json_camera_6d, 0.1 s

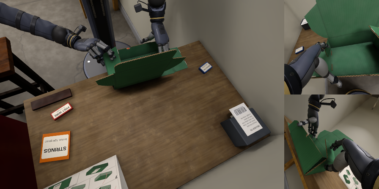R -152 -150 646, 61 69 38, 68 -20 -71, 63, tips 15 8 124, 23 85 125, 6 86 125, -10 40 66, -21 39 60. L 39 -197 705, -35 51 79, -58 -77 25, 96, tips 15 25 115, 22 -120 114, 3 -124 113, -13 -121 112, -28 -117 93. Base. Camera 631, 5 -39 -92
{"right": {"position": [-0.152, -0.150, 0.646], "rotation": [0.416, -0.690, 0.592, 0.675, -0.202, -0.710], "gripper": 0.063, "thumb": [0.015, 0.008, 0.124], "index": [0.023, 0.085, 0.125], "middle": [0.006, 0.086, 0.125], "ring": [-0.010, 0.040, 0.066], "little": [-0.021, 0.039, 0.060]}, "left": {"position": [0.039, -0.197, 0.705], "rotation": [-0.735, 0.371, -0.568, -0.583, -0.774, 0.248], "gripper": 0.096, "thumb": [0.015, 0.025, 0.115], "index": [0.022, -0.120, 0.114], "middle": [0.003, -0.124, 0.113], "ring": [-0.013, -0.121, 0.112], "little": [-0.028, -0.117, 0.093]}, "base": [0.000, 0.000, 0.000]}

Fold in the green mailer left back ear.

{"right": {"position": [-0.151, -0.149, 0.646], "rotation": [0.416, -0.690, 0.592, 0.675, -0.202, -0.709], "gripper": 0.063, "thumb": [0.015, 0.008, 0.124], "index": [0.024, 0.085, 0.125], "middle": [0.006, 0.085, 0.125], "ring": [-0.010, 0.041, 0.065], "little": [-0.021, 0.039, 0.060]}, "left": {"position": [0.038, -0.197, 0.706], "rotation": [-0.736, 0.375, -0.564, -0.579, -0.781, 0.236], "gripper": 0.096, "thumb": [0.015, 0.020, 0.117], "index": [0.021, -0.117, 0.116], "middle": [0.004, -0.121, 0.115], "ring": [-0.012, -0.122, 0.112], "little": [-0.029, -0.119, 0.091]}, "base": [0.000, 0.000, 0.000]}
